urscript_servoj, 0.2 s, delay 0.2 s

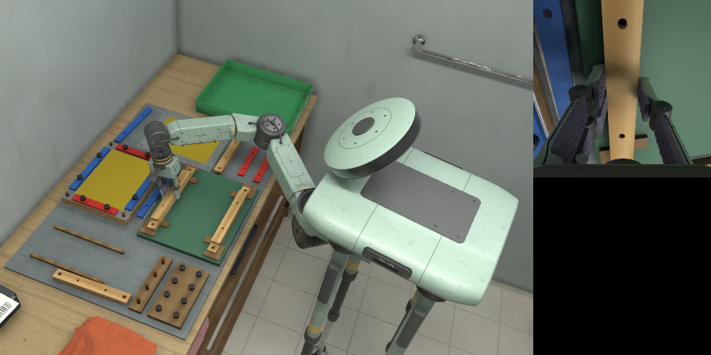R joints 41 103 -86 91 -70 101 -49, 725 45 60, -17 -2 -98, -97 -18 17, 29. Torso joints 571. Base. Camera -70 1006 1457, 29 -63 -72, -85 -51 10
servoj([0.7197, 1.7895, -1.4978, 1.5901, -1.2301, 1.7653, -0.8569])
rq_move(193)
set_torso([0.571])
set_base([0.000, 0.000, 0.0000])

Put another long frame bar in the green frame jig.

servoj([0.7989, 1.7910, -1.4680, 1.7299, -1.3026, 1.6610, -0.8030])
rq_move(217)
